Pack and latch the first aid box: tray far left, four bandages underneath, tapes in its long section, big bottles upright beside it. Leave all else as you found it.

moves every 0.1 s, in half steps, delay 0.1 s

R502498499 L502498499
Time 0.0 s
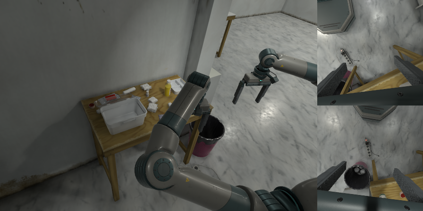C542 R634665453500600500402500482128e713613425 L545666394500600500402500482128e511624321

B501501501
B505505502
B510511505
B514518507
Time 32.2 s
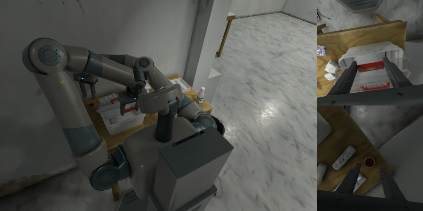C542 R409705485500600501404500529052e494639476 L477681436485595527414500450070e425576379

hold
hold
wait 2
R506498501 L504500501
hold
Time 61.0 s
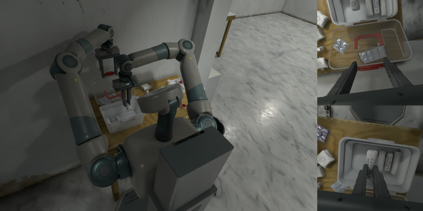C542 R470691459501600500413501450014e545619496 L440672501500600500413500450070e417610419

hold
hold
hold
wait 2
L499498496
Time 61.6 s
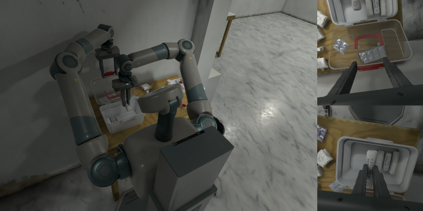C542 R470691458500600500413500450014e545619497 L440672501500600500413500450070e417610419

hold
hold
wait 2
R498532501
R497568503
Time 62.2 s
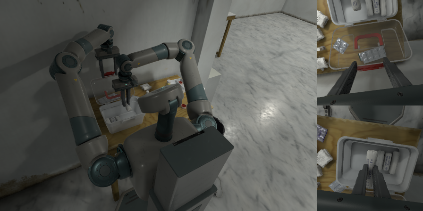C542 R470691459500600500413500450014e545619497 L440672501500600500414500450070e417610419

R497604503500498500500e480556522 L500498498
R498618501e479560522
R500620500
R497612495
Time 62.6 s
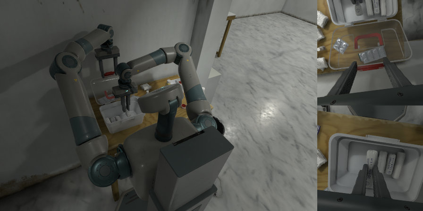C542 R469705459500600500414500450014e542626499 L440672501500600500413500450070e417611419

R486584489
R474550482
R475522484
hold
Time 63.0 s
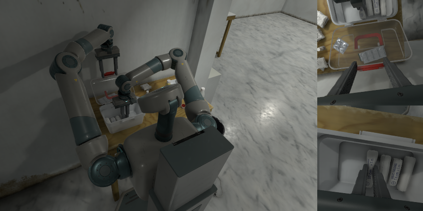C542 R467721458500600500414500450014e537635502 L440672501500600500413500450070e417610419

hold
hold
hold
R500498498500500500517
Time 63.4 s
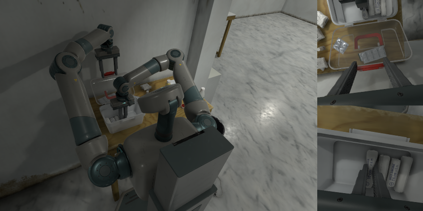C542 R465722457500600500414500450014e535636501 L440672501500600500413500450070e417610419

hold
R500500498
hold
R500482498
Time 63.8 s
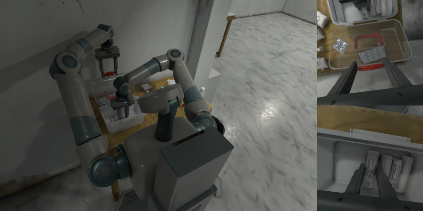C542 R465722457500600500414500450031e535636501 L440672501500600500413500450070e417610419

R500450498
R500412498e515452487
R500386498e519436480
R502372499e524430477
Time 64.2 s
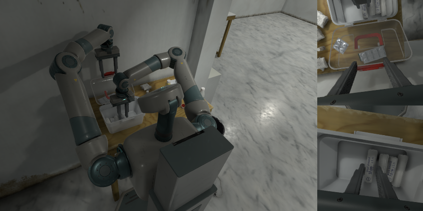C542 R465711457500600500414500450031e537629499 L440672501500600500413500450070e417610419

R506368499500502500500
R529386509500506500500
R564422525500514500500
R597462541500522498500e606484514
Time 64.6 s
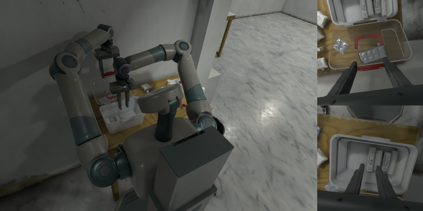C542 R467693458500600500413500451031e541621496 L440672501500600500413500450070e417610419

R618486550500528498500
R623496553500530498500
R624498551500528500500
R624498551500528500500e640522508
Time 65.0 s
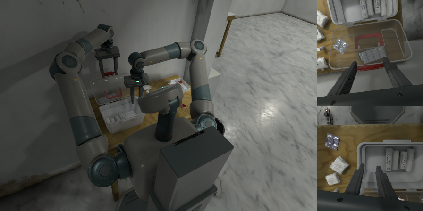C542 R486690466500600500406500465031e561619499 L440672501500600500413500450070e417610419

R624498551500528498500e640522500
R624498551500530498500e638526491
R622498551500530498500e637534487
R622500551500528498500e636540482
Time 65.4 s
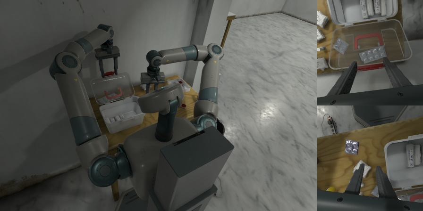C542 R507690475499600500402499482031e586623499 L440672501500600500413500450070e417610419

R622504549500528498500e631544475
R622512549500528498500
R620520548500530498500
R618528550500530498500
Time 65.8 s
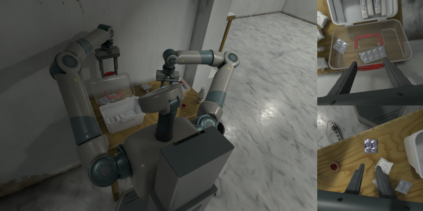C542 R528691484499600500400499498031e609630495 L440672501500600500413500450070e417610419

R616536550500530498500
R614546547500528498500e604572452
R612552547500528498500
R603550542502526499500
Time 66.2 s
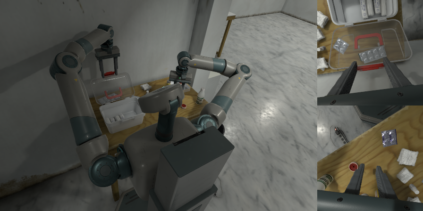C542 R548698493499600499401500516031e629643488 L440672501500600500413500450070e417611419

R586544536502524499500
R562532525502516499500
R534516512
hold
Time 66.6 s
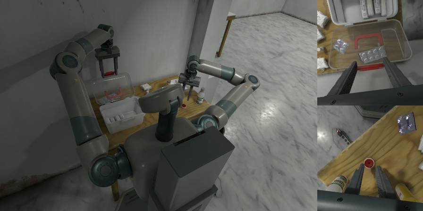C542 R562705499499600500404500528031e642654480 L440672501500600500413500450070e417611419

hold
hold
hold
hold
R499498498
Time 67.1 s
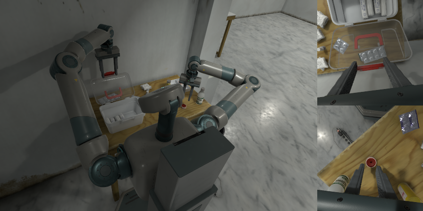C542 R563706499500600500404500528031e644655479 L440672501500600500413500450070e417611419

R497498497
hold
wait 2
R499520498500502500521
R496542499
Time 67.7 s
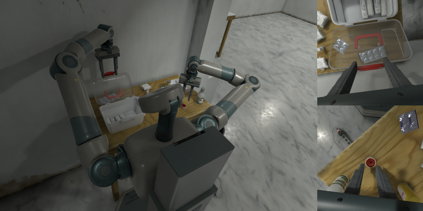C542 R563706499500600500404500528031e643655479 L440672501500600500413500450070e417611419

R496564499
R496572499
R498572500
R499568498
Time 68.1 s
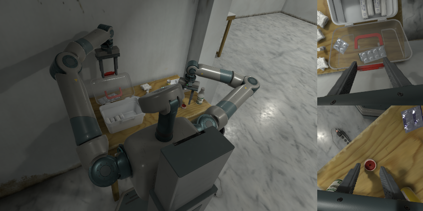C542 R562715499500600500404500529052e644658479 L440672501500600500413500450070e417611419

R500546498
hold
hold
hold
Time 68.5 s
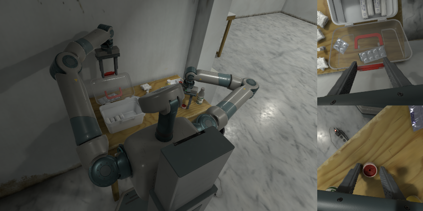C542 R562724499500600500404500529052e644660479 L440672501500600500413500450070e417611419

hold
R499498498500500500478
hold
hold
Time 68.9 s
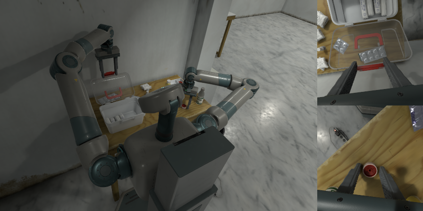C542 R562724499500600500404500529037e644661479 L440672501500600500413500450070e417611419

hold
R500488498
R500466498500500500493e496484501
R501440506500504500504
R501416521500512500500
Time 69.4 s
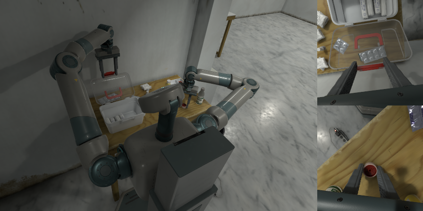C542 R562722500500600500404500529037e644660479 L440672501500600500413500450070e417611419

R504414544500522500500
R507430567500532500500
R511458587500540498500
R512480599500542498500
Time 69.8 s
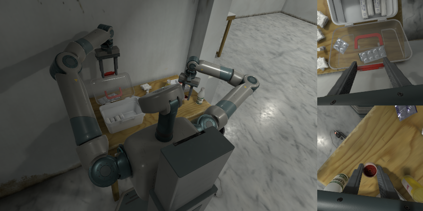C542 R563709508499600499409500542037e643656480 L440672501500600500413500450070e417611419

R512492606502544499500
R512498608502544499500e472484522
R512502608502544500500e467484525
R512504608502542499500e465484527
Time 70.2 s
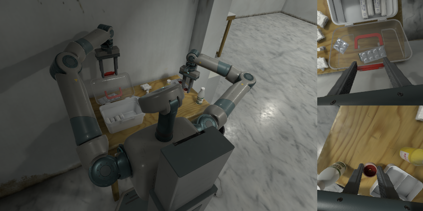C542 R565708526500600498423501564037e638654483 L440672501500600500413500450070e417611419

R514508608504542499500e460488530
R512512608504542499500e455490533
R512514597504540499500e456490531
R510514582502534500500
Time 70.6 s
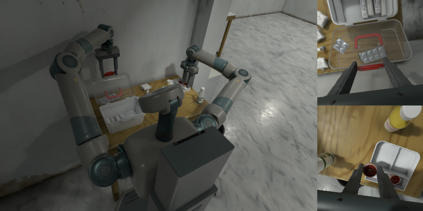C542 R567709544500600499441501581037e632651488 L440672501500600500413500450070e417611419

R507510559502524500500
R505504532502514500500
R502502511
hold
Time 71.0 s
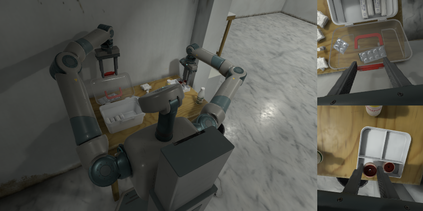C542 R569711554500600499452501588037e627650492 L440672501500600500413500450070e417611419

hold
hold
R500514498
R500532498500500498500
R500544498
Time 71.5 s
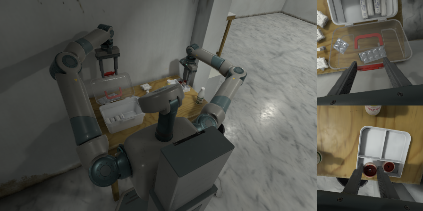C542 R569712554500600500453500588037e627650492 L440672501500600500413500450070e417610419

R500544498
R499542498502500500500
R500538498
R499526498
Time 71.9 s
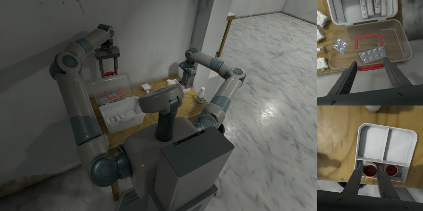C542 R569720554500600500453501588037e627653492 L440672501500600500413500450070e417610419

hold
hold
hold
R500498498500500500510
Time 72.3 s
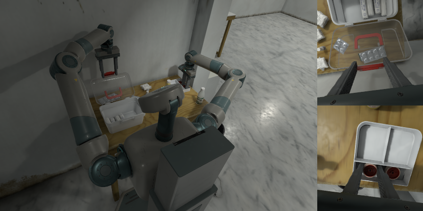C542 R569723554500600500453500588037e628654492 L440672501500600500413500450070e417610419

hold
hold
hold
R499492496
R499464496
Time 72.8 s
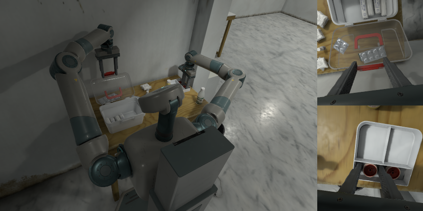C542 R569723554500600500453500588047e628655492 L440672501500600500413500450070e417610419

R495432497
R473408502
R447404506e447454525
R431418506e436452528
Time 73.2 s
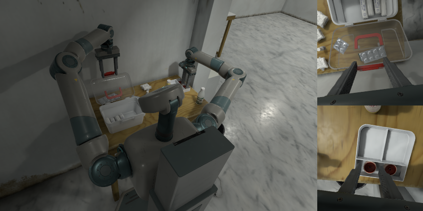C542 R568715554500600500453500588047e627652492 L440672501500600500413500450070e417610419

R431438506
R452464503
hold
hold
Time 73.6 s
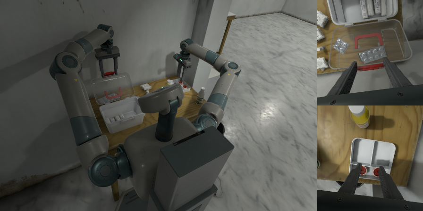C542 R557704556500600500453500588047e617645496 L440672501500600500413500450070e417611419

hold
hold
hold
R499522498500500500475
R500548498
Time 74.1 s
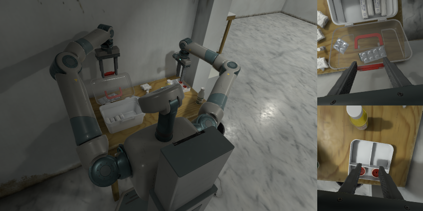C542 R556703556500600500453500588047e617645496 L440672501500600500413500450070e417611419

R501576496
R500588498
R499582496
R499566496
